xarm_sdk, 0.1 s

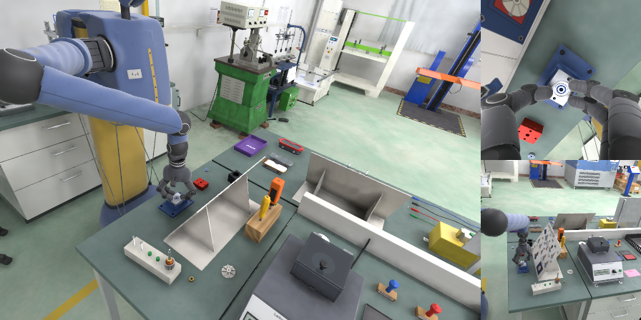R 638 -232 47, -1 0 -100, -85 -53 0, 24, tips 0 -25 158, 15 21 160, -15 23 160. Base. Camera 1223 -786 826, -40 72 -57, 81 57 15
arm.set_servo_cartesian([638.3, -232.1, 47.0, 179.8, 0.4, -58.2])
arm.set_gripper_position(134)
arm.move_thumb(0.0, -24.6, 158.4)
arm.move_index(15.2, 21.2, 159.9)
arm.move_middle(-15.2, 22.7, 160.3)
base.move(0.0, 0.0, 0.0)

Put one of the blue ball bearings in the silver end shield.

arm.set_servo_cartesian([638.3, -232.1, 46.9, 179.8, 0.4, -58.2])
arm.set_gripper_position(118)
arm.move_thumb(0.0, -22.5, 158.4)
arm.move_index(15.2, 21.5, 160.1)
arm.move_middle(-15.2, 21.0, 160.2)
base.move(0.0, -0.1, 0.0)
